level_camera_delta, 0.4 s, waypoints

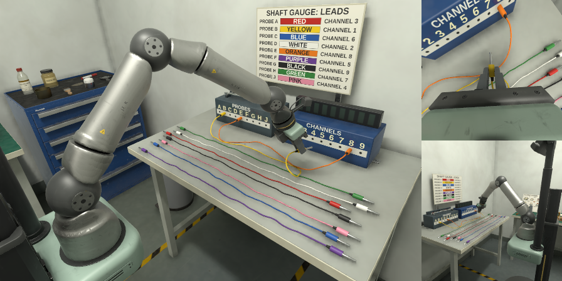R 266 467 770, 48 86 16, 32 -1 -95, 13. Base. Camera 557, -4 47 88, 100 7 0

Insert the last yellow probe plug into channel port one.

R412508588501446501488 B500500500
